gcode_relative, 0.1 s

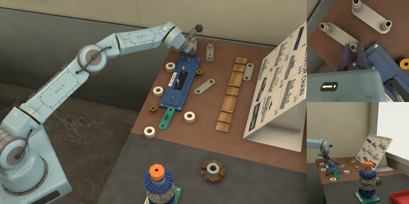R 879 154 31, 61 7 -79, 13 -99 1, 17. Base. Camera 245 -832 1056, 26 61 -75, 87 -49 -10

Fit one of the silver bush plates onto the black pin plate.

G91 G1 X-9.3 Y-8.0 Z16.6 A-0.1 B0.0 C-1.0 S0.3
